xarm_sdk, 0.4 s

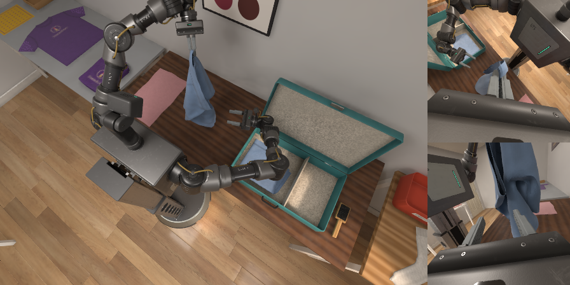R 504 -180 284, -38 92 3, 92 38 -1, 62. L 496 28 637, -50 -41 -76, -63 78 0, 4. Base. Camera -15 -450 1261, 31 24 -92, 56 -83 -3
right.set_servo_cartesian([503.5, -180.1, 284.0, -25.3, -88.1, -42.4])
right.set_gripper_position(479)
left.set_servo_cartesian([496.4, 28.3, 636.5, -179.8, -40.3, -141.1])
left.set_gripper_position(28)
base.move(0.0, 0.0, 0.0)

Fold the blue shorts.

right.set_servo_cartesian([505.0, -171.6, 286.7, -3.0, -84.9, -61.5])
left.set_servo_cartesian([494.7, 27.3, 636.4, -179.9, -40.2, -147.5])
left.set_gripper_position(41)
